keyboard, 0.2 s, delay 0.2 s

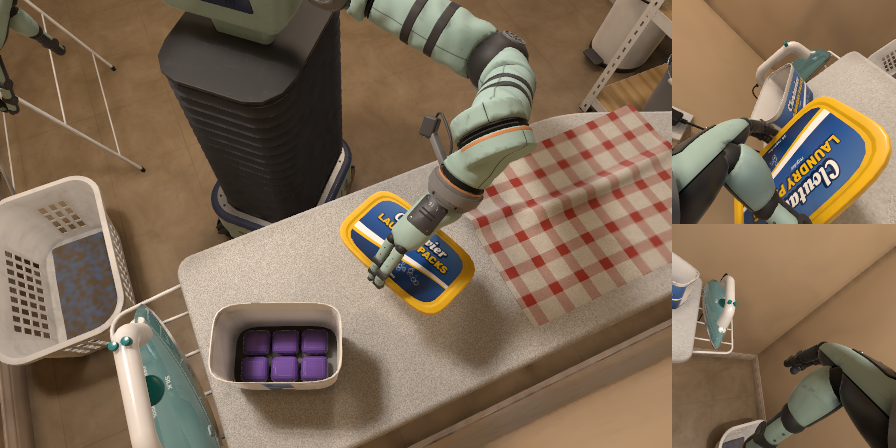R -384 432 417, 0 100 0, -37 0 -93, 81, tips 13 -10 103, 18 89 104, 3 90 105. L 83 588 246, 1 100 1, 71 -1 71, 81, tips 13 22 96, 18 -100 98, 3 -100 99. Camera 1600, -2 90 44, 100 2 0

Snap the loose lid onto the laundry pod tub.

L> a29 r2 s22 q8
